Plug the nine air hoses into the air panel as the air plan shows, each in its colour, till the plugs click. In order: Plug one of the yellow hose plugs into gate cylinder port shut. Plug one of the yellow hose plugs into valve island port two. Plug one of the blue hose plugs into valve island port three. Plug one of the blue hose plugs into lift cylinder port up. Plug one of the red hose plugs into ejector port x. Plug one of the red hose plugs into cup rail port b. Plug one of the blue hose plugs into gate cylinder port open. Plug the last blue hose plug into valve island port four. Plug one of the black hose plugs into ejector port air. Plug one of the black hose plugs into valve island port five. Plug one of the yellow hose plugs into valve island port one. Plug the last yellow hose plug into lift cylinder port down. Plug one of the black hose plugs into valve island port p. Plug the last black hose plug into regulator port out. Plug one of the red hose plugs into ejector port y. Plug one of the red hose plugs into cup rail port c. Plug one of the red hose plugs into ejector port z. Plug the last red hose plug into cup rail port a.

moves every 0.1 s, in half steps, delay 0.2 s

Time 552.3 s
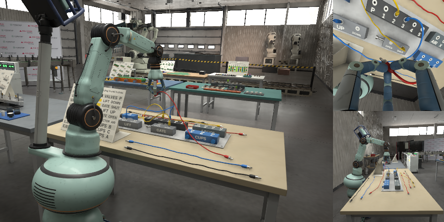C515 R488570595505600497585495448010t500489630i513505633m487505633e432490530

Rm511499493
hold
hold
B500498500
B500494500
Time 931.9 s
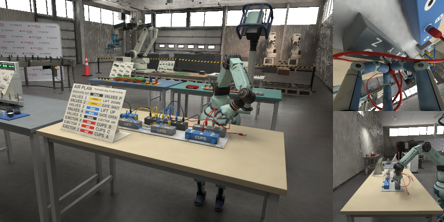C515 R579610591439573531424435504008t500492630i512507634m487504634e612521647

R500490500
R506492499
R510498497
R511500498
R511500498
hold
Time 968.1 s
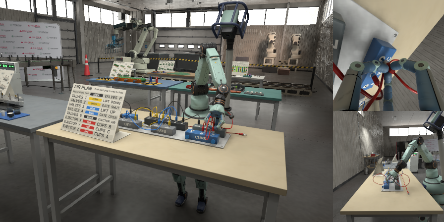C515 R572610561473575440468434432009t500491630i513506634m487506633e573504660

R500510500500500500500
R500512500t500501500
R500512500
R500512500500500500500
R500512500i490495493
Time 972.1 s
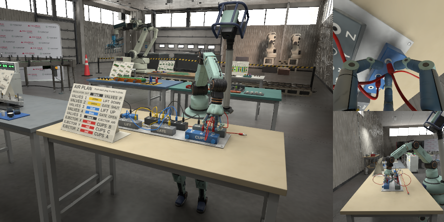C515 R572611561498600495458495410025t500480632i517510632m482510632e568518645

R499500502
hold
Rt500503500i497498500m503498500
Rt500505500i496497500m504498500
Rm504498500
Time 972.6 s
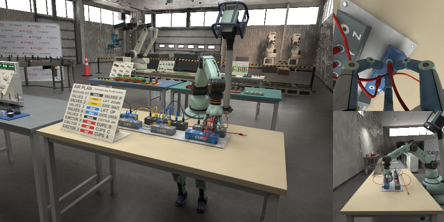C515 R572611561500600500458500409024t500480632i517510632m483510632e568520643

Rt500504500i496498500m504498500
Rt500504500i496498500m504498500
Rt500504500i500500501m504497500
Rt500504500i501500500m499500500
Rt500504500m499501499
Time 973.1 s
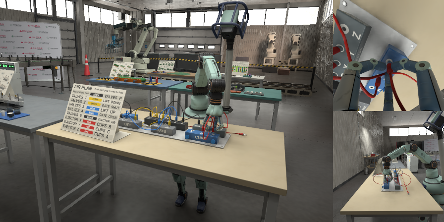C515 R572611561500600500458500409012t500487632i513507633m487507633e568520643

Rt500504500
Rt500501499i497499498m503499498
Rt500505495i489494493m511494493
Rt500510492i483491487m517490488
Rt500513490i481489484m519489484
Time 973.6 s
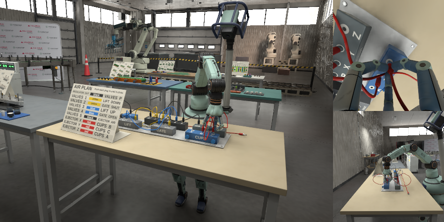C515 R572611561500600500458500409010t500491632i513507632m487507632e568520643

Rt500512491m519489485
R500500500t500510493i484492488m516491488
R500504500t500508494i486493490m514492490
R500508500
R500512500t500510493i484492488m516491488
R500518500t500511492i482491486m517490487
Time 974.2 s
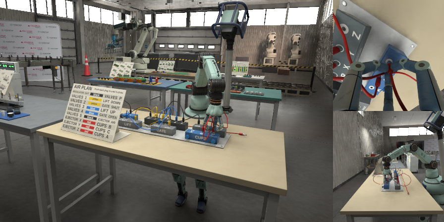C515 R572612561500600500458500409009t500491631i513507632m488507632e568520643

R500522500t500513491i481490485m519489485
R500524500
R500526500
R500528500
R500526500
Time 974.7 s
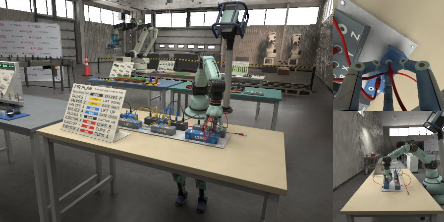C515 R572613561500600500458500409009t500491631i513507632m488506632e568521643

hold
hold
hold
hold
Rt500513490i480489483m521489483
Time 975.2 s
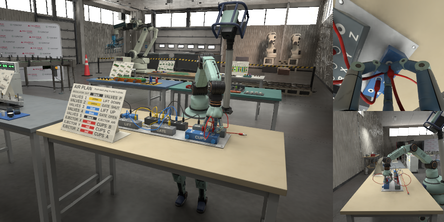C515 R572614561500600500458500409009t500491631i513507632m487506632e568521642

R498520499t500516487i476487479m524487478
R498522499504500498500t500517487i476487478
R498524499m525487478
R500526500
hold
hold
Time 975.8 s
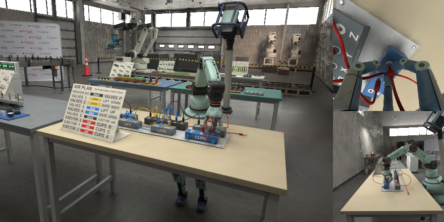C515 R572614561501600500458500409009t500491631i513507632m487506632e568522642

R500528500
R498530499
R498532499503500502500
R500534500
R500536500
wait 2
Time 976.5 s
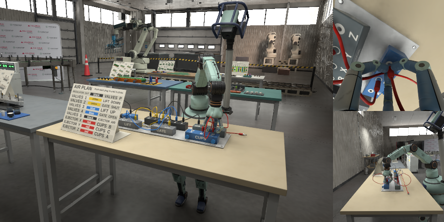C515 R572615561500600500458500409009t500491631i513507631m487506631e568522642

hold
R500534500
hold
R502534501
hold
R502532504
R502532504
hold
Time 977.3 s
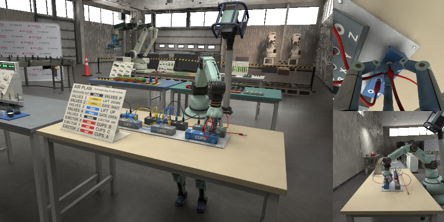C515 R572615561500600500458500409009t500491631i513507631m487506631e568522642

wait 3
Rt500512491i479489484m520490484
R502518501t500501497i490495493m509496493
R502516501t500487503i504503501m495504501
R503512502t500482505i509506503m490507503
R502508504t500480506i511508505m488510505
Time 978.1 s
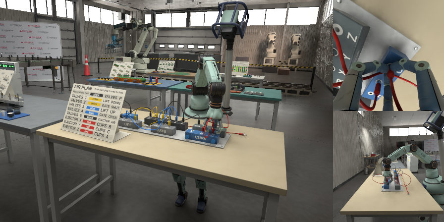C515 R572616562500600500458500409006t500492629i512506629m489505629e568522642

Rt500487503i513508506m487510506
Rt500497499i515508506m485510506
R500502497t500502499i516507507m484509507
R500488497i518508508m482510508
R500470500i515507507m487506505
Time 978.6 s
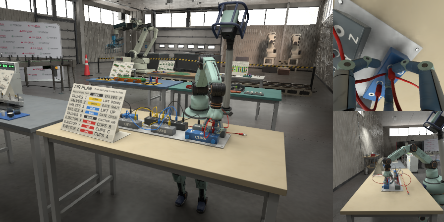C515 R573617563500600501458501409025t500473633i513510628m485510628e568522642

R499446504i499499500m494503502
R501424506i493496498m502498500
R501408506502506497500m508495498
R503396510505516496500m509495497
R510390520512532494500i498499499
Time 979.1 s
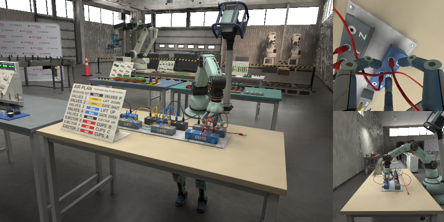C515 R573603563500600501458501409042t500475633i524514634m470517636e568516646

R523392534518550489500m504498498
R536410549519560484500
R551430562517560483500m501499500
R562456572516556482500
R563480573513550482500
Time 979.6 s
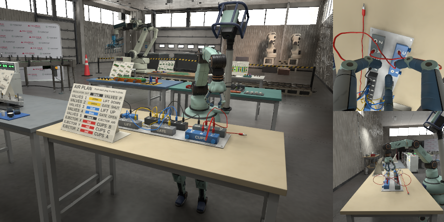C515 R579576572513599511426517434034t500475633i522512633m479513632e568509654

R554494562509538487500
R544498549505526489500
R526500529503514492500
hold
R500502500
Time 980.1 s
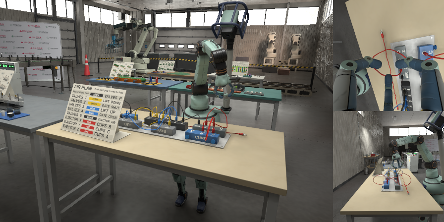C515 R594571588529595511411531466033t500475633i522512633m479512633e568498667

hold
B499500500
B490500500
B475500500
B461500501
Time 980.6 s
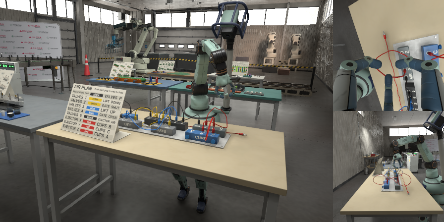C515 R594571589530595511411532467033t500475633i522512633m479512633e568498669

B455500501
B459500501
B474500500
hold
hold
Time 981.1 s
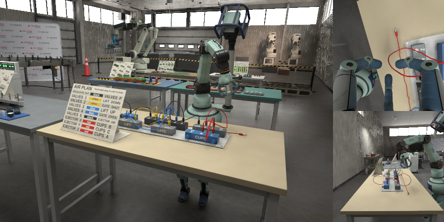C515 R603571608529595511411531466033t500475633i522512633m479512633e577498687

R523502482501508498500 B500500500
R554502477502520497500
R579508476501532491500
R585524465502542484500
R577554459501552478500
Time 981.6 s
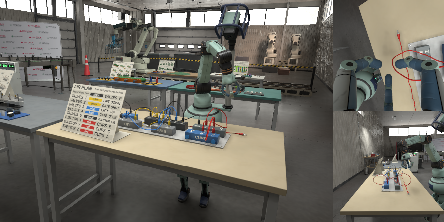C515 R611571606532594509409533476033t500475633i522512633m479512633e580500684

R563584464500560476500
R535606476496560475500
R503620485494556478500
R483620493495542484500
R476616495495528489500
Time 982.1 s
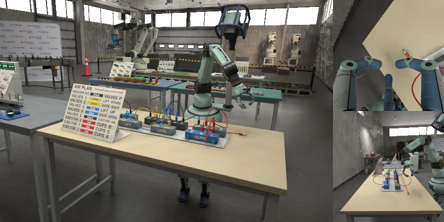C515 R628591596550586488417551521033t500475633i522512633m479512633e581502681

R476600495496516495500
R479582495
R485562497
R490544497
R494522498
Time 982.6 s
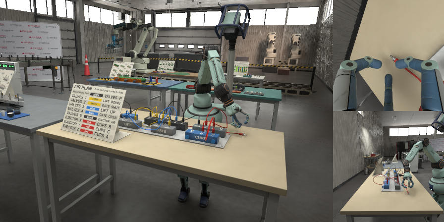C515 R622618594553582477426558534033t500475633i522512633m479512633e579510672

hold
hold
hold
hold
R503500500i499499500
R504504501t500504498i494496497m506496497
